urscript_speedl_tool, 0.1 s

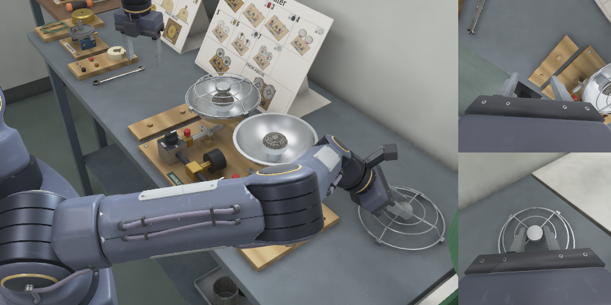R 358 735 687, 79 62 2, 2 -1 -100, 35. L -221 601 1082, -1 100 0, 93 1 -36, 68. Base. Camera 765, 0 65 76, 100 1 0

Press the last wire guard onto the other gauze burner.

speedl(in_tool([0.000, 0.000, 0.000, 0.00, 0.00, 0.00]), a=5) # right
rq_move(254) # right
speedl(in_tool([0.000, 0.000, 0.000, 0.00, 0.00, 0.00]), a=5) # left
rq_move(98) # left
set_base([0.000, 0.000, 0.00])
